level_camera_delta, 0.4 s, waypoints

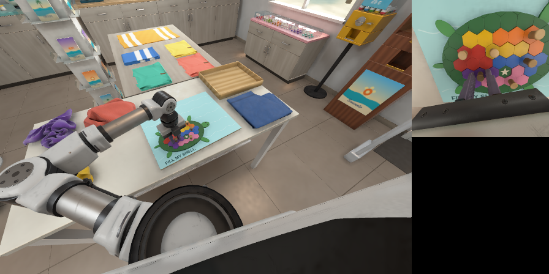R -146 540 383, 0 100 0, 76 0 65, 24. Camera 578, 0 81 59, 100 0 0

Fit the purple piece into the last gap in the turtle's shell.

R501474501500500500540
